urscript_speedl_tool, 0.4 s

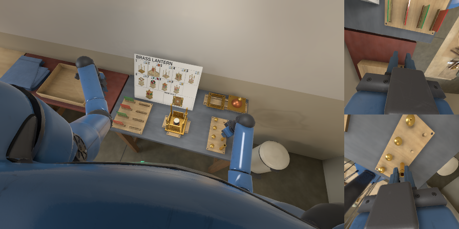R 305 840 297, -6 99 10, 87 0 50, 17. L -404 763 530, -1 100 0, -26 0 -97, 22. Base. Camera 940, 0 89 45, 100 0 0

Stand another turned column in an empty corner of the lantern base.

speedl(in_tool([0.050, -0.020, -0.168, 0.00, 0.02, 0.00]), a=5) # right
rq_move(255) # right
speedl(in_tool([0.000, 0.000, 0.000, 0.00, 0.00, 0.00]), a=5) # left
rq_move(196) # left
set_base([0.000, 0.000, 0.000])
